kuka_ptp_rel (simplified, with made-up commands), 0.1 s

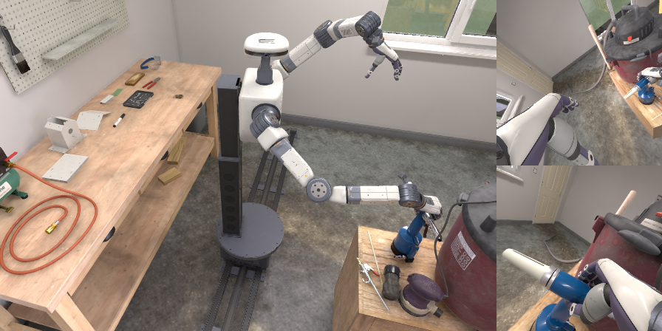R joints 55 39 -29 55 68 -53 -13, 754 -391 100, 20 23 -95, 97 12 23, 37, tips 15 22 124, 21 74 125, 4 73 125, -12 68 122, -28 69 109. L joints 132 4 -84 66 92 -98 62, 533 -57 526, 0 0 -100, -100 0 0, 96, tips 15 12 123, 21 -106 124, 4 -106 125, -13 -107 122, -28 -104 102. Torso joints 736. Base. Camera 108 -1333 1116, -7 75 -66, 99 10 1

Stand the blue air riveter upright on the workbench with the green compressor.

R: PTP_REL {A1 0.20, A2 0.61, A3 0.02, A4 1.52, A5 -0.35, A6 -0.87, A7 1.29}
R: GRIP(21.9)
R: SET_ring({ring_x 0.0, ring_y -2.1, ring_z -0.9})
L: PTP_REL {A1 0.13, A2 0.24, A3 0.10, A4 0.46, A5 0.07, A6 -0.09, A7 0.25}
